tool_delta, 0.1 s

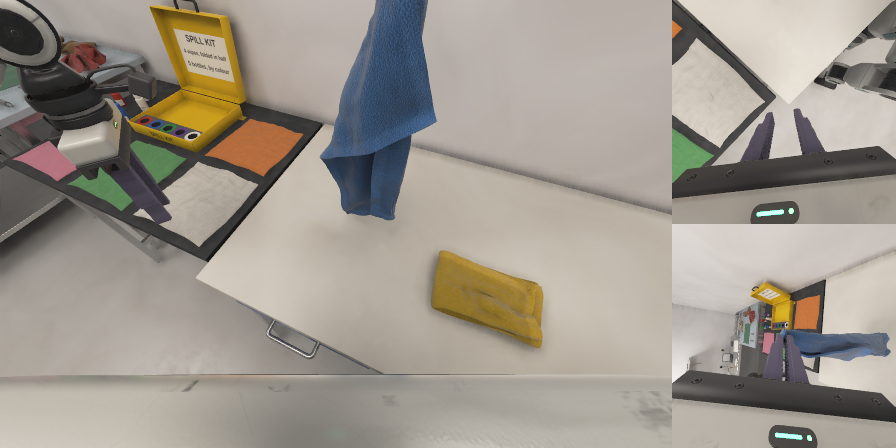R 84 -26 337, -56 53 64, 48 83 -28, 5. L -319 340 280, 2 100 -8, 47 -8 -88, 36. Base. Head 0 54. Camera 1351, 0 81 58, 100 0 0

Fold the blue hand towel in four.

R500499500500500500495 L502503499493500482500 B500500500 E501500
